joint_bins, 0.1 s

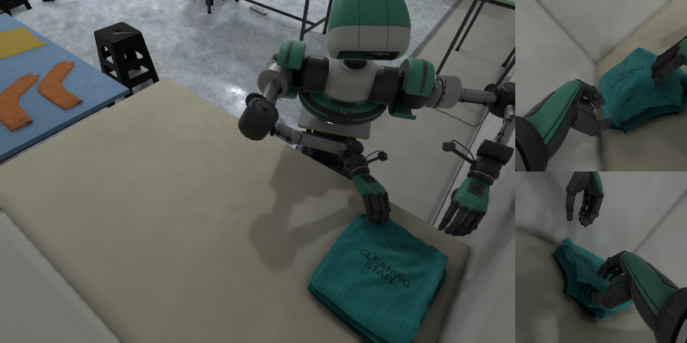R joints 107 11 -113 119 0 -79 109, 477 152 59, 59 28 -76, 67 35 65, 34, tips 14 22 124, 21 71 125, 4 71 125, -12 72 121, -27 74 109. L joints 96 98 -76 127 85 -39 10, 508 306 138, 29 -10 -95, -87 38 -31, 30, tips 15 -24 125, 21 -69 125, 4 -69 125, -13 -70 122, -27 -72 109. Torso joints 154. Base. Camera 1077 -118 852, -65 -11 -75, -22 97 5

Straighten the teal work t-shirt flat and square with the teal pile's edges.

128 128 128 127 128 129 128 91 128 128 128 128 128 128 128 128 128 128 128 128 128 128 128 128 128 128 128 128 128 128 81 128 128 128 128 128 128 128 128 128 128 128 128 128 128 128 128 128 128 128
